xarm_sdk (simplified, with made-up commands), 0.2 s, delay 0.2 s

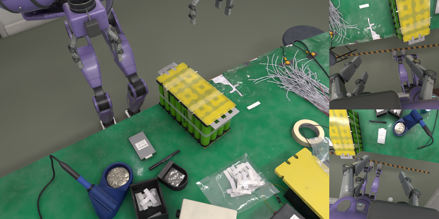R 558 -114 380, 0 0 -100, 1 -100 0, 94. L 461 312 309, 0 0 -100, 11 -99 0, 118. Camera 1231 -202 954, -57 24 -79, 44 90 -5
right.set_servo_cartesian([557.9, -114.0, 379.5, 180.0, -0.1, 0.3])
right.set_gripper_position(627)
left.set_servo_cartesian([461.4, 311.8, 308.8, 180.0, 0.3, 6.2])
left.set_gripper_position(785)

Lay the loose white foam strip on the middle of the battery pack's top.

right.set_servo_cartesian([582.6, -103.6, 320.7, 180.0, 0.0, 1.0])
right.set_gripper_position(522)
left.set_servo_cartesian([521.2, 336.3, 276.5, 180.2, -0.2, 23.2])
left.set_gripper_position(315)
